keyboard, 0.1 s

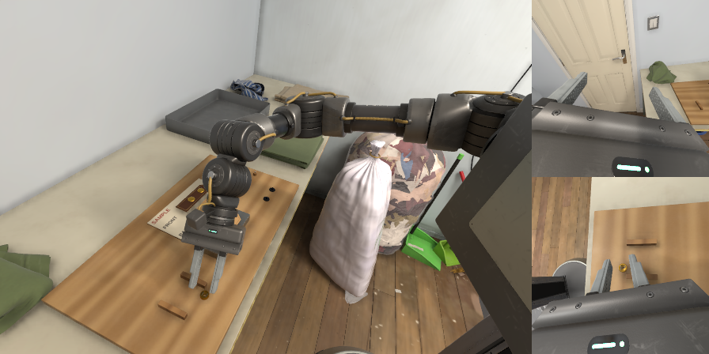R -57 487 288, -11 78 -61, -98 0 18, 31. L -12 126 -185, -95 17 25, 29 40 87, 110. Camera 1400, 8 60 80, 99 -13 0

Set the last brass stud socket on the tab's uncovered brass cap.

R> f1
